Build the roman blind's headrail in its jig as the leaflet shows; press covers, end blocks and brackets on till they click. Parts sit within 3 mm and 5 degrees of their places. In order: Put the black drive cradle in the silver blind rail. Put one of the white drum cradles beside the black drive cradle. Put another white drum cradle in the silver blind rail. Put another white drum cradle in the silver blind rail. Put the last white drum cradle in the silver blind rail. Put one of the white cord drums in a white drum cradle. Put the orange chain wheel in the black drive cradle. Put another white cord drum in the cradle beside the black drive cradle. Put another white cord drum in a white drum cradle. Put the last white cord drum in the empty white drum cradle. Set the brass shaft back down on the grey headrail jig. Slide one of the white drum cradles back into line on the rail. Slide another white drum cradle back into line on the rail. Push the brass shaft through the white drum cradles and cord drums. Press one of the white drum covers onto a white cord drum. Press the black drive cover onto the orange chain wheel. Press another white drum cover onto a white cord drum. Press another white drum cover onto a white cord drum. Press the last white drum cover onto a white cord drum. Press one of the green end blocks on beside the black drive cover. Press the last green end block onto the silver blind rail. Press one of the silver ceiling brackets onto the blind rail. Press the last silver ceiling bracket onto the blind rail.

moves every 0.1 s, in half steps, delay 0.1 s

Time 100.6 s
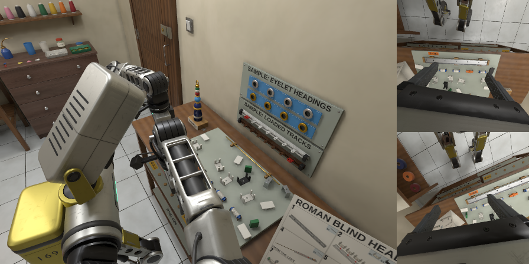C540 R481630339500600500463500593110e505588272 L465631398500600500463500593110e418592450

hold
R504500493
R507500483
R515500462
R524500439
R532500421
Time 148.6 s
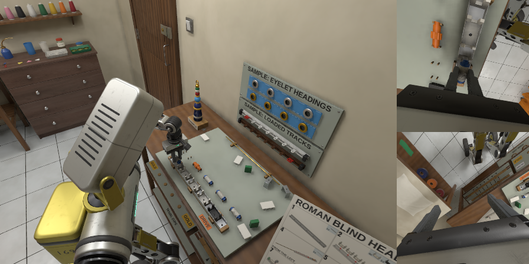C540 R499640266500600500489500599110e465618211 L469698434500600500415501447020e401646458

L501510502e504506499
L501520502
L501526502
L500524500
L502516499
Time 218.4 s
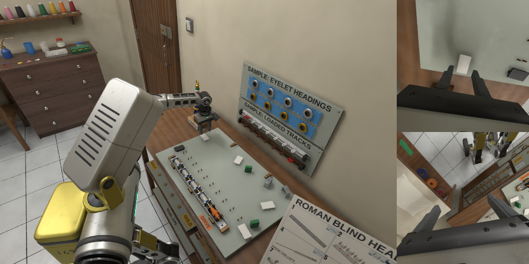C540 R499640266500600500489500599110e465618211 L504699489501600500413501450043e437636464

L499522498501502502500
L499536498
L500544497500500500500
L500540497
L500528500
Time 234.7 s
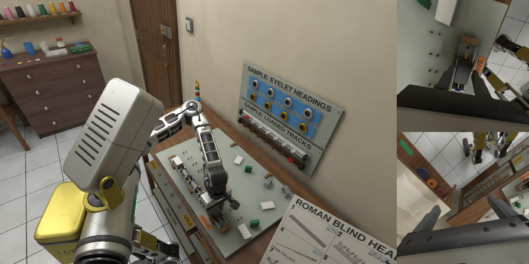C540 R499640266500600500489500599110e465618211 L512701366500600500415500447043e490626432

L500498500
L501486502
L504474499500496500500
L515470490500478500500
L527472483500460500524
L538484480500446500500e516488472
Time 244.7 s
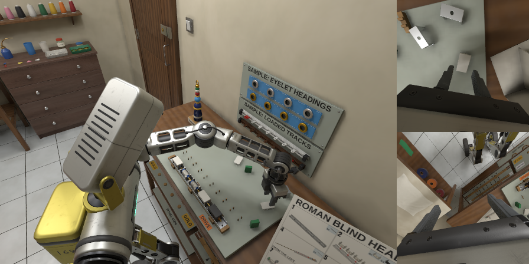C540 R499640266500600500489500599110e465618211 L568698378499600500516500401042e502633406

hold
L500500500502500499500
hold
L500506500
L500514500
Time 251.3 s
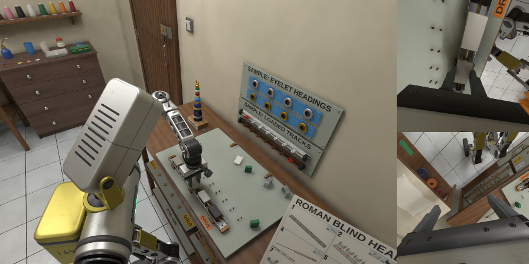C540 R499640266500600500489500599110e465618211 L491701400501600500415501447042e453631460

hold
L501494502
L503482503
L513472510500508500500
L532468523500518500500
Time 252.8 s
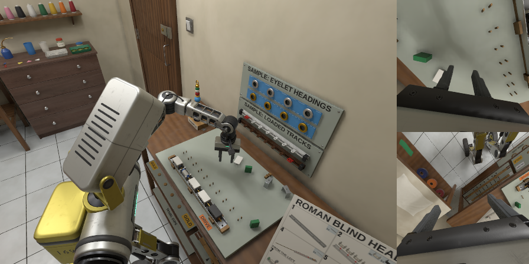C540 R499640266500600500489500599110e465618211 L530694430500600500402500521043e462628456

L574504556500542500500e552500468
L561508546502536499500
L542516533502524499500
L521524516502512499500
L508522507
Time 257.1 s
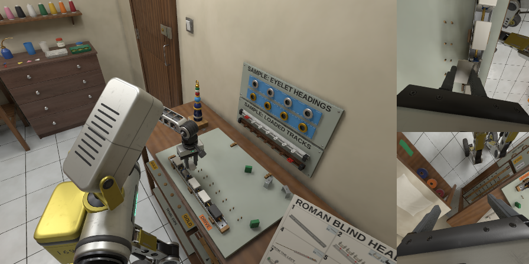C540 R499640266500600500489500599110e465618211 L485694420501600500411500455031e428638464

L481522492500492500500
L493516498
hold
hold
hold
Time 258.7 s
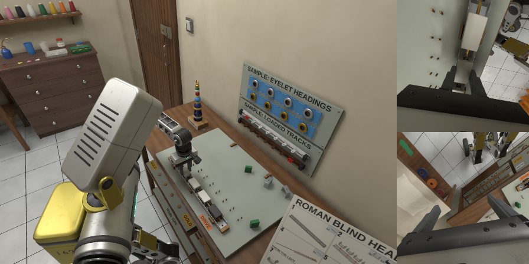C540 R498640266500600500489500599110e465618211 L480701417500600500415500447031e426639464

hold
hold
L500524500
L500518500
L500510500
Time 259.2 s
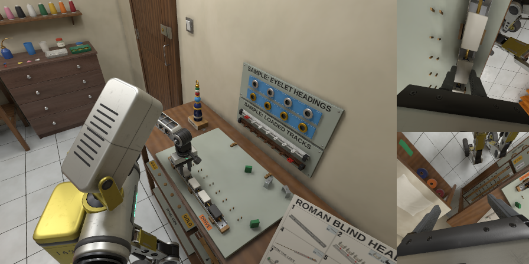C540 R498640266500600500489500599110e465618211 L480701417500600500415500447031e426639464

L500504500
hold
hold
hold
L500504500498500501512
hold
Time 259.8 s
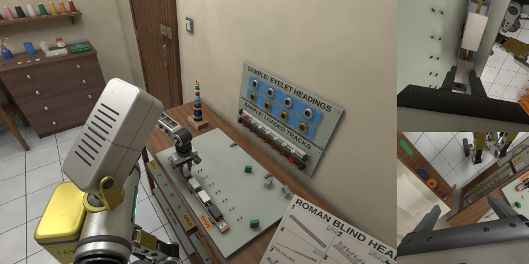C540 R499640266500600500489500599110e465618211 L480701417500600500415500447031e426639464

L500502500500500500500
hold
L500498500
L502486499
L508472494
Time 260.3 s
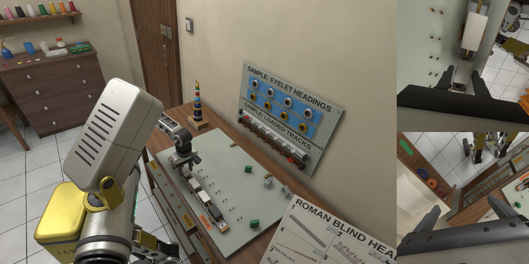C540 R499640266500600500489500599110e465618211 L480701417500600500415500447043e426639464

L528470477497504500500
L551474458492508499500e573466498
L569486442489512499500e598456490
L578496431489514496500e607454480
L583500428489514496500
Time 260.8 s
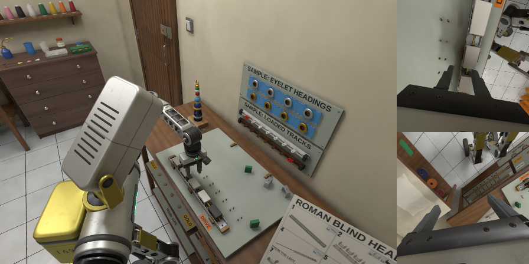C540 R499640266500600500489500599110e465617211 L492694407500600494412497453043e440633463

L583500428487514497500
L583500428486514496500
L584500426488514494500
L586500428488514494500
L586500428488514494500
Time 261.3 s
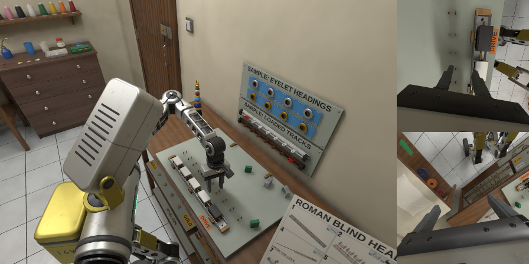C540 R499640266500600500489500599110e465618211 L515694386502599483406496466043e468626452

L584500429488512494500
L584500429487512493500e563508444
L586500428488514492500e559510439
L583500430489514493500e557514433
L573502438489512493500
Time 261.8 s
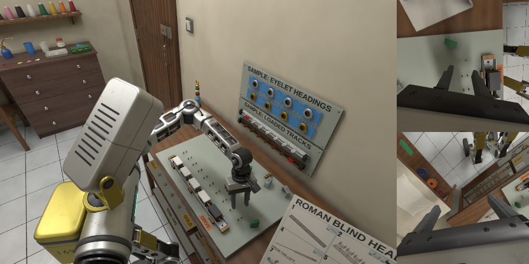C540 R499640266500600500489500599110e465618211 L538694366504596472402498479043e487628436

L561506448491510495500
L539518469495506497500
L518526488497502497500
L506518498
hold
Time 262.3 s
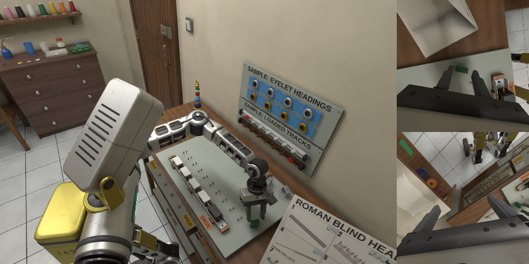C540 R499640266500600500489500599110e465618211 L549698356505594466401500485043e496633424

hold
L501510502
L503522500
L502526499
L500524500
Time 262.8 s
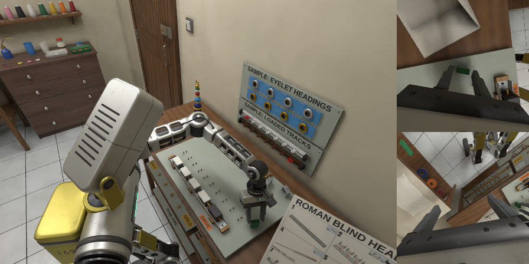C540 R499640266500600500489500599110e465618211 L550701356505594466401500485043e496635424

L500514500
L500504500
hold
L500500500500498500480
hold
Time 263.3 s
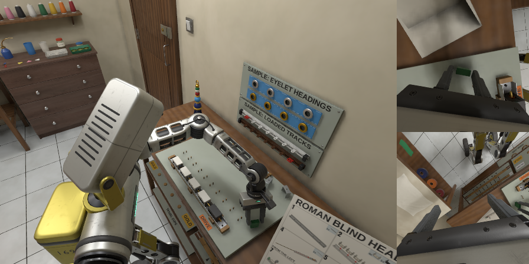C540 R499640266500600500489500599110e465618211 L550704356505594466401500485037e496636423

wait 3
L500500500500500500490
hold
hold
L500488500
L500472500
L497450500
L494438499500498500500
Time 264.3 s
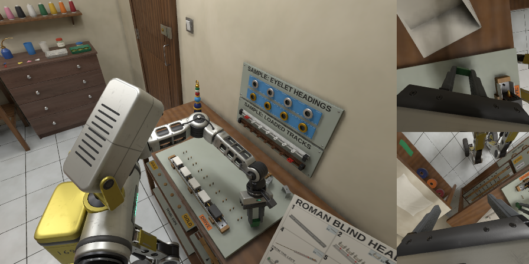C540 R499640266500600500489500599110e465618211 L550701356506594466401500484030e496635424

L476440499500492500500
L452456498501484502500
L430478500501474502500
L416494498500470500500e464464542
L412500499500468500500
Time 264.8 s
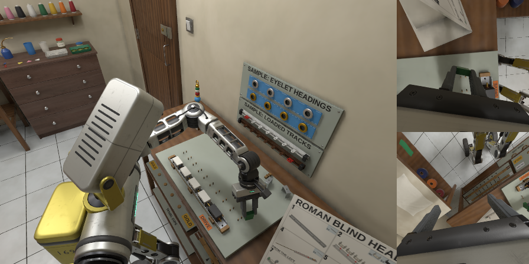C540 R499640266500600500489500599110e465618211 L540688356510594468404500472030e491626430

L413504498498468501500
L426520498498474501500
L446534500498480501500
L472536500
L490530500501496502500
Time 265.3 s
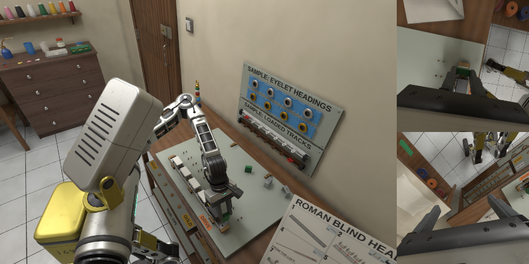C540 R499640266500600500489500599110e465618211 L519692356518594471414500448030e485621437

L497518500
L499506498500500500500
hold
hold
L503510497
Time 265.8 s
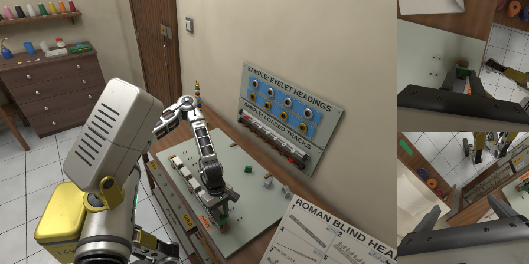C540 R499640266500600500489500599110e465618211 L518696356518594471415500447030e485623437

L505520496
L503526497
L502524499
L500514500
hold
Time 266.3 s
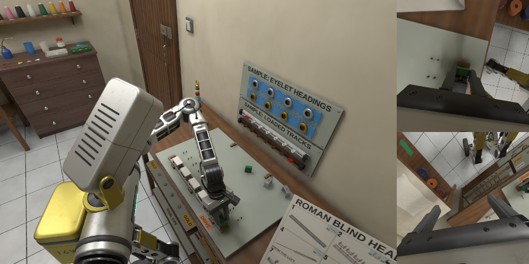C540 R499640266500600500489500599110e465618211 L519700355518594471415500447030e487625436

hold
L501504502
hold
L502510499e503498497
L502518499500500500500e505500493
L503524497e506508495
L503528497
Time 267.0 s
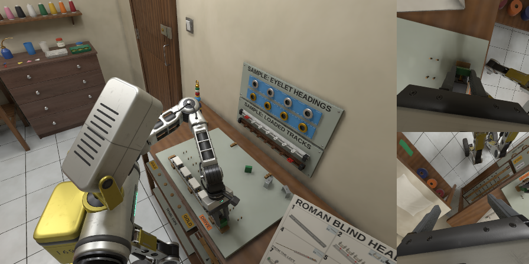C540 R498640266500600500489500599110e465618211 L518701355519594471415500447030e487625435

L505528496
hold
L503522497
L503516497
L502510499
L502504499
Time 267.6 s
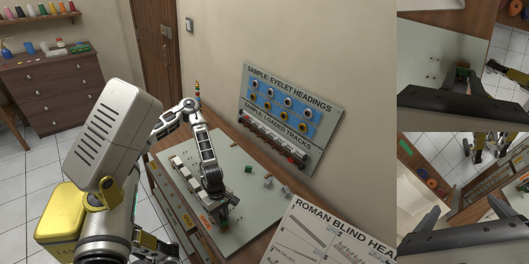C540 R498640266500600500489500599110e465618211 L519701355518594471415500447030e487625436

hold
hold
L502502499500500500512
hold
hold
L501486502
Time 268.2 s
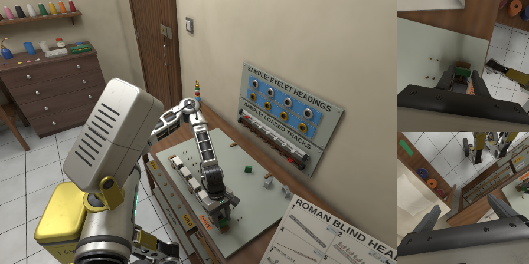C540 R499640266500600500489500599110e465618211 L519702355518594470415500447042e487625436

L505470509503502500500
L515464531506508501500
L528470554510516500500
L539482577513522500500
L547494590514526501500
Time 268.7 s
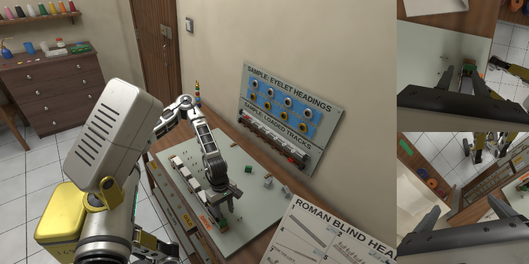C540 R499640266500600500489500599110e465618211 L522695362517595473412502452042e483623439

L550500596516528500500
L551502598517530502500e487502513
L551502598515530503500e494500505
L551502598515530503500
L549502599515530503500
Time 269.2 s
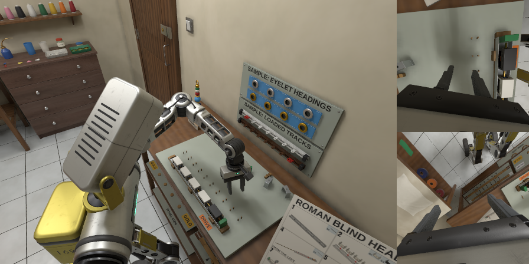C540 R499640266500600500489500599110e465618211 L536694388510598483403506478042e479624444

L551502598515530503500
L551502598515530503500
L550502596514530504500
L545504584512526506500
L538508569511522504500
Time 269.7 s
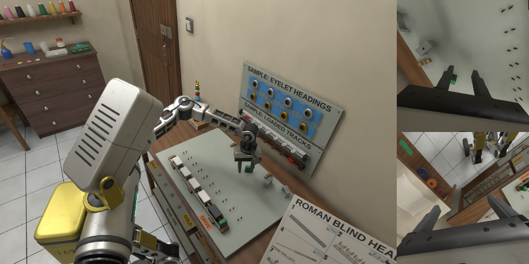C540 R499640266500600500489500599110e465618211 L550695415502600495400503506042e482627442

L524518542507514502500
L511526520503506500500
L505518506
hold
L500500500
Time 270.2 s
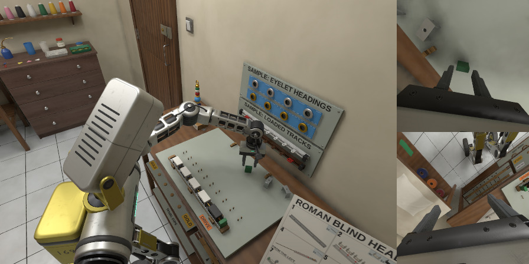C540 R499640266500600500489500599110e465618211 L556699425500600499402500517042e486631438

hold
L500502500
L500510500500502500500
L500520500
L502524499502502499500
L499524498
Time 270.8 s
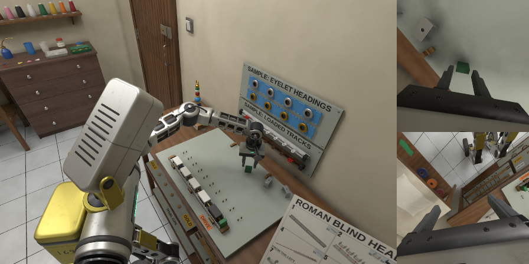C540 R499640266500600500489500599110e465618211 L556701425500600500402500518042e486632438

L499516498
hold
hold
L500498500500500500480
hold
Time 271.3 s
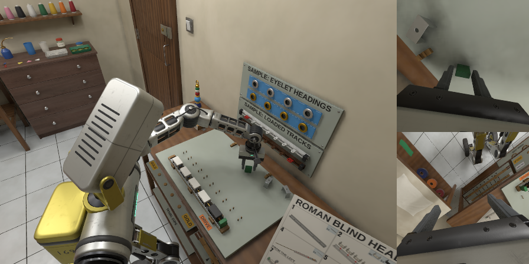C540 R499640266500600500489500599110e465618211 L556705425500600500402500519042e486634438

hold
hold
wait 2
L500486500
L500470500
L498446501
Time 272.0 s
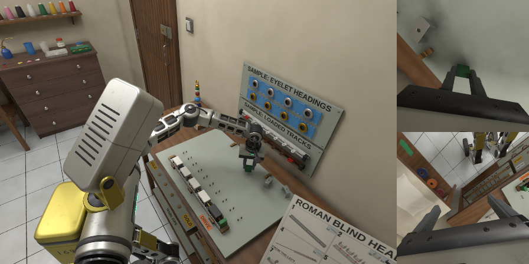C540 R499640266500600500489500599110e465618211 L556702425501600500402500519031e486633438

L491432502498498501500e489462506
L467440506500492500500
L439462514500486500500
L417484518500482503500
L404494518500478503500
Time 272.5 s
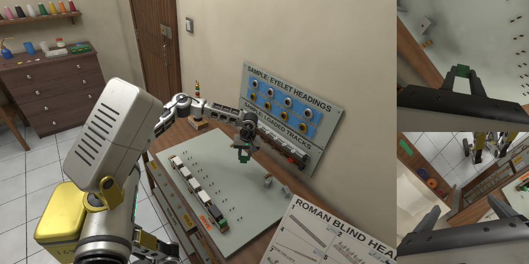C540 R499640266500600500489500599110e465618211 L546689427501600500401501511031e479625444

L398500521500476500500
L397500522500476500500
L397502522498476501500
L398502521500478503500
L398500521501478502500
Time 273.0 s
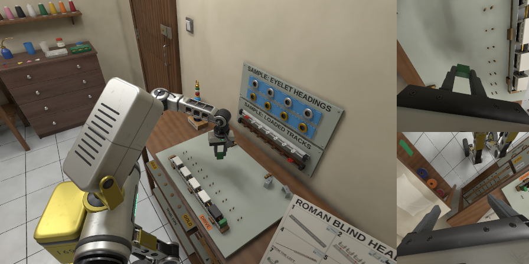C540 R499640266500600500489500599110e465618211 L518688433501600500401501489031e454627459

L397500522500476500500
L398500523498476501500
L398500523500476503500
L400500522501476502500e399560489
L398500521501476502500e397568481
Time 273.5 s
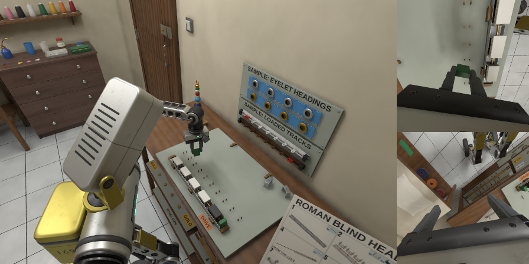C540 R499640266500600500489500599110e465618211 L490688439501600500406501467031e425638464

L398502521498478501500e400560468
L402506522500478503500e399540461
L415518520500482503500e408514459
L436532516500486503500e421496463
L464536509501492502500e454494475
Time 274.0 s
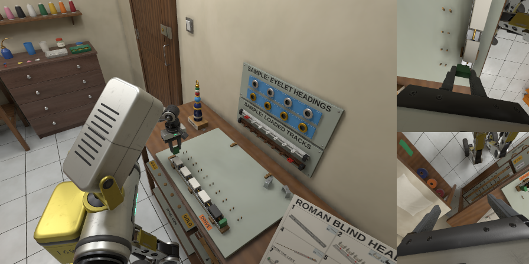C540 R499640266500600500489500599110e465618211 L465691445500600500414500449031e397651455

L488530504e481496490
L498518501
hold
hold
hold
L502510499500498500500
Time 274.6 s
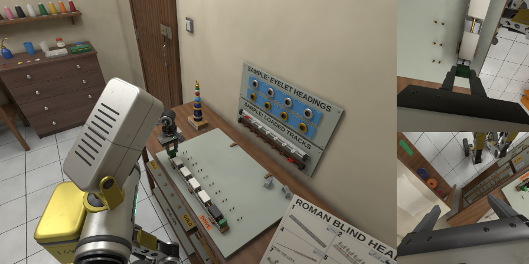C540 R499640266500600500489500599110e465618211 L462697446500600501415500448031e391650452

L502522496
L500526497
L500524500
L501514502
L500504500
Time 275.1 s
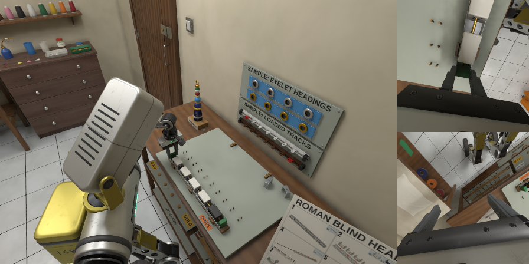C540 R499640266500600500489500599110e465618211 L462702445500600501415500447031e391650452

L500504500
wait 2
L500510500
L500518500
L500526500
L500530500
L500532500
